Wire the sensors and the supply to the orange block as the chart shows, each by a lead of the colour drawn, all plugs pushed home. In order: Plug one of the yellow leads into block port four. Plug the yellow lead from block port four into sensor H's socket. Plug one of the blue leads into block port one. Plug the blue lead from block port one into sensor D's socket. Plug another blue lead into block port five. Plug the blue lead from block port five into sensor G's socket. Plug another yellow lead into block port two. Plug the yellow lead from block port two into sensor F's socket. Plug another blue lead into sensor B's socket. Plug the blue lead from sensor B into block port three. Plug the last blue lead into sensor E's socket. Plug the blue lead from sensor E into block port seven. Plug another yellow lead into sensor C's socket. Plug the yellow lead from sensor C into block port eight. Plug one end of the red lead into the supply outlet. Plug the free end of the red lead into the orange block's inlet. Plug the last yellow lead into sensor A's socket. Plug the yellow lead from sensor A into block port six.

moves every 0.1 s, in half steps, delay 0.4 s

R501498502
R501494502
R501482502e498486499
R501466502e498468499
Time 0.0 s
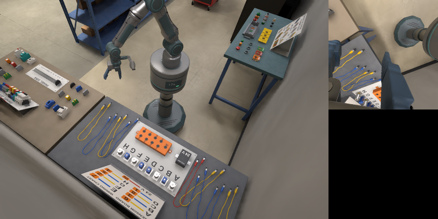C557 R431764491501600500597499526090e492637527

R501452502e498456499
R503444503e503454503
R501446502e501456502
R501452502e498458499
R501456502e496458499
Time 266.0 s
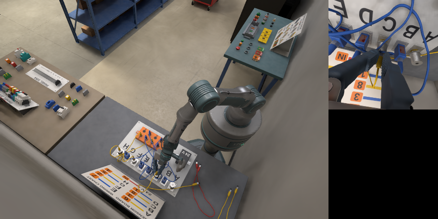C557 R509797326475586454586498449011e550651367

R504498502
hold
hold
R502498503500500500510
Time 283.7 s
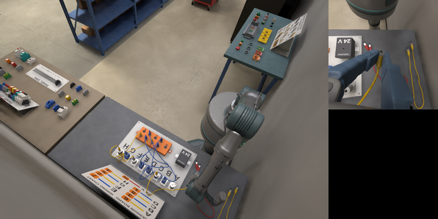C557 R574766315536583542567507426012e585638338

R454428495481486531500
R453426496481486531500
R455426496479486532500
R452424495478486532500
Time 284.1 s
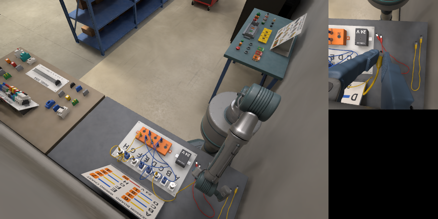C557 R565752314512594533572514432012e594624349

R452422495479486533500
R451420495480488531500
R448420497479488530500
R440420505477490531500
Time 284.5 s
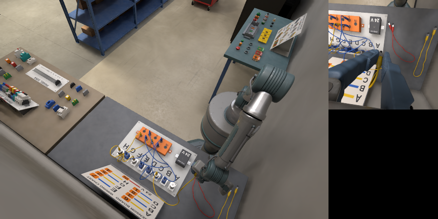C557 R555738312489598518575521437012e602613362

R432426519479492531500
R422448541485494528500
R425474556490498523500
R451492544494500515500
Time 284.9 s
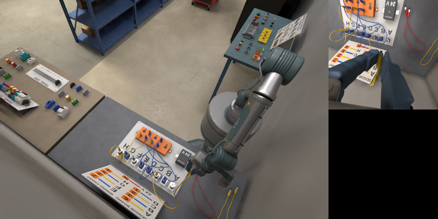C557 R543722311467594502575527440012e609606375

hold
R501496504
hold
R498500507
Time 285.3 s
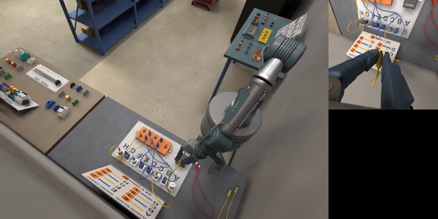C557 R529715320453588493572534440012e611603383

R479514535500500503500
R456532567502498506500
R444544587502498506500
R443548590499498506500
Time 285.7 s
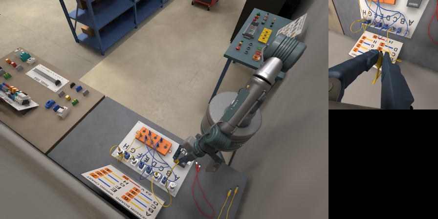C557 R529715320452587493572535439012e611603383

R444550588
R447550588
R446548588498500501500
R446548588496500501500
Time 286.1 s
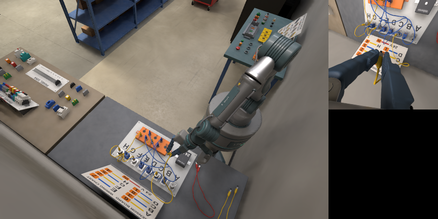C557 R518724335449586493572537441012e606604385

R449550588493500498500
R452550589492500496500
R453550590492500496500
R455550589492500496500
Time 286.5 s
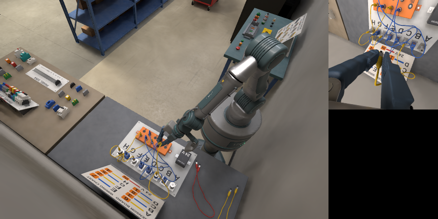C557 R507734352449586490572536440012e596607387

R457552590491500494500
R460552590488500494500
R463552591487500492500
R466554591487500492500
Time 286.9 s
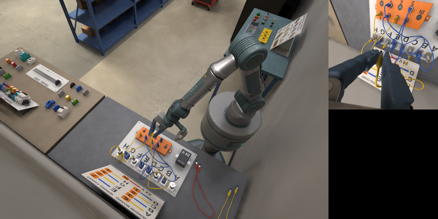C557 R497746370452587485573530439012e582612393

R469560587485498494500
R471566580485496494500
R478578563485492491500
R486592544484486489500
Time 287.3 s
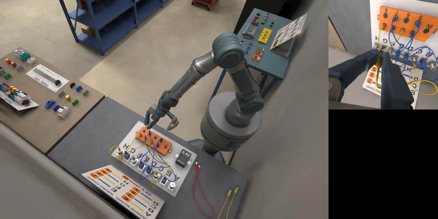C557 R489758388457587476575520437012e568621404

R496604521483482488500
R502606506484480487500
R506588498488486489500
R506566498495494492500
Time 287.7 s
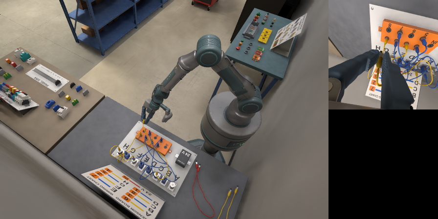C557 R484774401465587464580507440012e553636417

R503534498
hold
hold
hold
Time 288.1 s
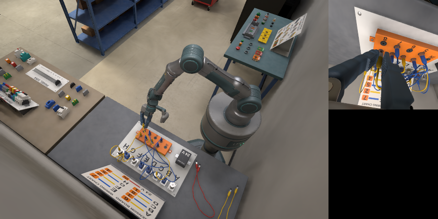C557 R484793402477585453586495449012e542653424

hold
hold
R502498496
R503496493
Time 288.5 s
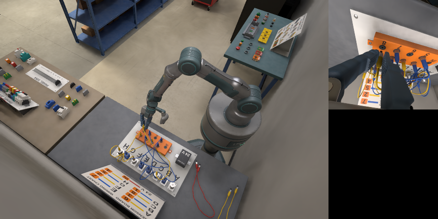C557 R484795402477586454586495449012e542655423

hold
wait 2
R504508500501500502500
R506516501
R504518500501500502500
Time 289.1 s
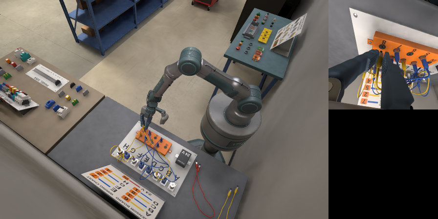C557 R484795401477586454586495449012e542654423

R502510499
R503508498
R503506498
R503506498
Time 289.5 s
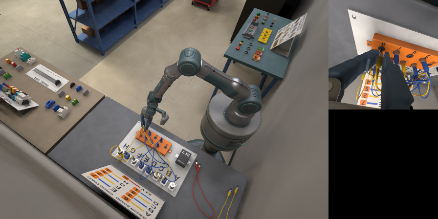C557 R484797402477586454586496449012e541656423

R502504499
hold
hold
hold
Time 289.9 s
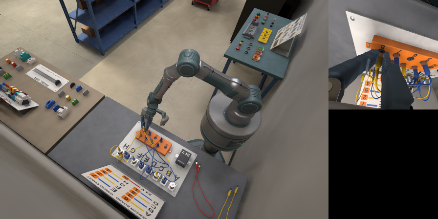C557 R484799402476586454586496449012e540658423

R502506499
R502512499
R501514497
R501514497
R501518497
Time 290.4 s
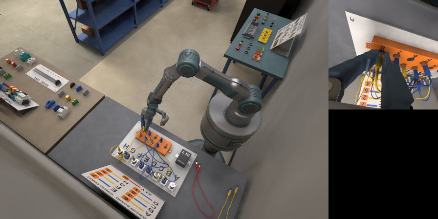C557 R484800402476586454586496449012e540658423

R501520497
hold
hold
R502508496
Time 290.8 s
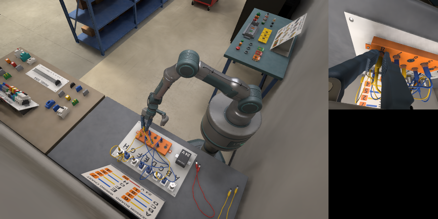C557 R484801402476585453586497449012e539660424

R503504498
R503500498
R503498498502500499500
hold
hold
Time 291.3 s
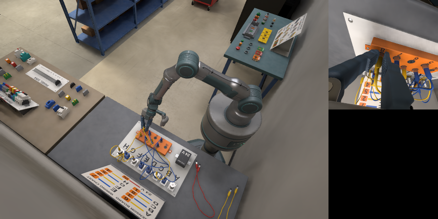C557 R484802402476585454586497449011e539660424

R504498500500500500510
hold
hold
R502496499
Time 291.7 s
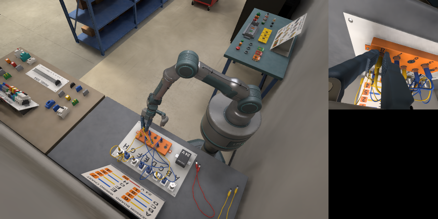C557 R484802402477586455586496449012e539660423

hold
R503494498
R509490499
R513478506500502500500
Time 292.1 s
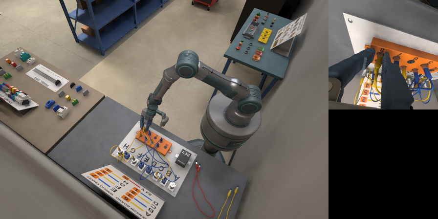C557 R484802402477586455586496449022e539660423

R515462514501504502500
R520442518504506502500
R528430515509508504500
R532426501518508505500
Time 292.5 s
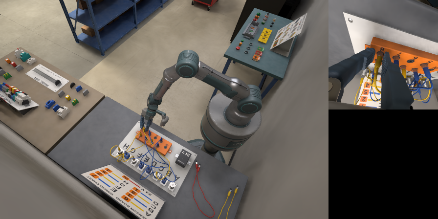C557 R485801402477586455586496449022e540658424

R534430483526508507516
R539436469532506505500
R545442462533504502500
R551452458532500500500
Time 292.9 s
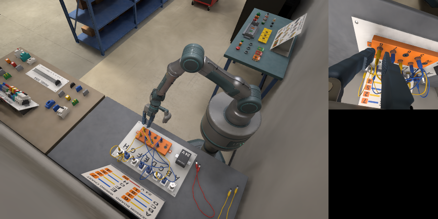C557 R489789406472587460583501444022e548644422

R560464454530498498500
R568474446534494496500
R575484442535492495500
R575492443536490493500
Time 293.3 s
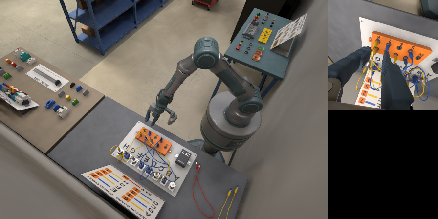C557 R497776400468593480581515443038e559628408

R574498445537490491500
R571500448534488490500
R570500450533488489500
R567500452533488490500
